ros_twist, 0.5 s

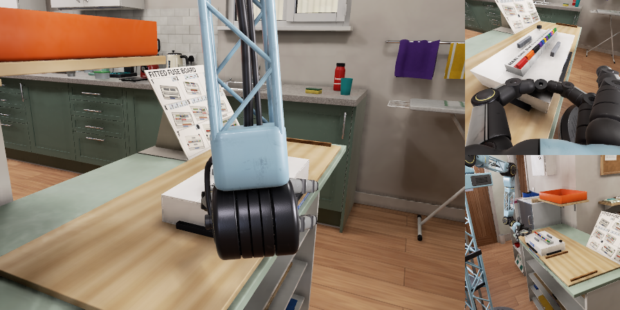R 505 -52 83, -10 -94 -34, -99 12 -1, 19, tips 0 -25 158, 30 107 170, 0 17 161, -30 107 170. Camera 584 564 352, -7 -96 -29, -100 7 2

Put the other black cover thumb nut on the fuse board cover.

twist: {linear: {x: 0.000, y: 0.000, z: 0.022}, angular: {x: 0.00, y: 0.00, z: 0.00}}
gripper: {position: 0.023}
thumb: {thumb_x: 0.000, thumb_y: -0.009, thumb_z: 0.000}
index: {index_x: 0.000, index_y: 0.000, index_z: 0.000}
middle: {middle_x: 0.000, middle_y: 0.012, middle_z: 0.003}
ring: {ring_x: 0.000, ring_y: 0.000, ring_z: 0.000}
